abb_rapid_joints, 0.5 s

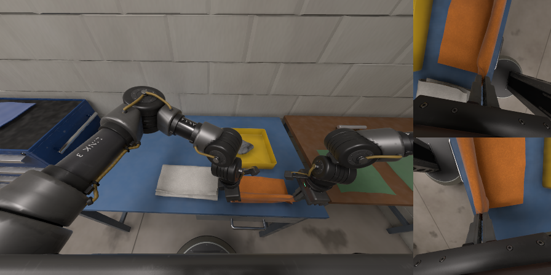R joints 103 58 -128 140 -67 -15 -101, 318 -357 957, -2 0 -100, 100 -4 -2, 5. L joints 88 -10 -105 109 -63 -12 115, 330 -113 956, -2 -26 -97, -100 3 2, 5. Torso joints 822. Base. Head 0 48. Camera 128 0 1516, 67 0 -74, 0 -100 0
T_ROB_R: MoveAbsJ [102.6,57.7,-128.3,140.2,-67.0,-15.0,-100.7], vmax, fine, tool0;
T_ROB_R: g_MoveTo 4.7;
T_ROB_L: MoveAbsJ [88.0,-10.0,-104.5,108.7,-63.0,-12.0,114.7], vmax, fine, tool0;
T_ROB_L: g_MoveTo 5.3;
Set_torso [821.7];
Set_base [0.0,0.0,0.0];
Set_head [-0.1,48.0];

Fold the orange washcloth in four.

T_ROB_R: MoveAbsJ [97.9,52.1,-127.6,116.2,-66.0,5.2,-114.8], vmax, fine, tool0;
T_ROB_R: g_MoveTo 4.1;
T_ROB_L: MoveAbsJ [83.7,-9.9,-106.0,83.6,-59.4,9.0,91.9], vmax, fine, tool0;
T_ROB_L: g_MoveTo 7.0;
